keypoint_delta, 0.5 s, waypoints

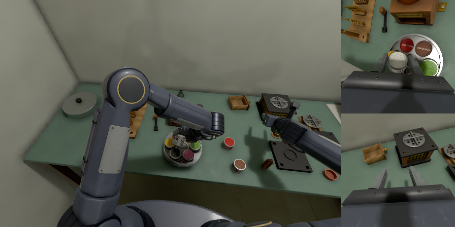R 482 591 481, 25 57 78, 95 0 -30, 57. L 46 614 397, -44 83 35, 89 46 2, 51. Base. Head 7 49. Camera 720, 0 76 65, 100 0 0

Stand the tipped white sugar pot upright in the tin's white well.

R500500500 L469506462554476552560496572 B500500500
